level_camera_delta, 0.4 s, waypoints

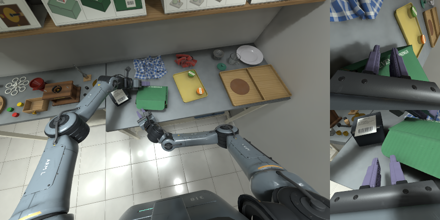R -155 664 243, -52 43 74, 82 0 57, 23. L -130 669 463, 73 57 37, 68 -58 -45, 24. Base. Camera 756, 0 93 36, 100 0 0

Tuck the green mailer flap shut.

R499474522486500491501 L500502499499500500500 B500500500
